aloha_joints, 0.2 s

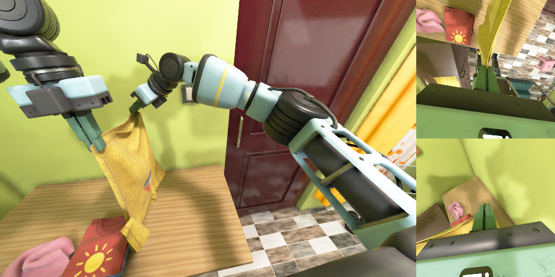R joints 109 6 -80 61 104 -52 -10, 582 129 466, 34 73 -59, 91 -41 1, 3. L joints 123 37 -81 99 123 -107 68, 365 154 472, -9 -10 -99, -3 -99 10, 3. Torso joints 520. Base. Head -12 33. Camera 94 -19 634, 82 -17 -55, -21 -98 0
[2.148, 0.648, -1.417, 1.729, 2.154, -1.860, 1.194, 0.02, 1.898, 0.101, -1.401, 1.070, 1.813, -0.908, -0.181, 0.02, 0.520, 0.000, 0.000, 0.000, -0.210, 0.576]

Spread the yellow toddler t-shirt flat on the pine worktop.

[2.150, 0.668, -1.416, 1.740, 2.156, -1.864, 1.205, 0.00, 1.896, 0.066, -1.391, 1.033, 1.815, -0.915, -0.199, 0.00, 0.520, -0.001, -0.002, -0.018, -0.210, 0.576]
